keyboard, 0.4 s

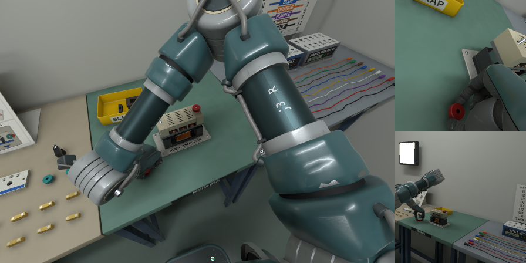R -155 467 224, 0 100 0, 22 0 98, 11, tips 15 28 125, 15 64 126, 6 43 74, -10 40 66, -21 39 60. Base. Camera 483, 0 78 62, 100 0 0

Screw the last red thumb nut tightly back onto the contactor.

> d1 r5 x11 thumb 1 10 -3 index 2 -9 -3 middle 0 0 -4 ring 0 0 -4 little 1 1 -3
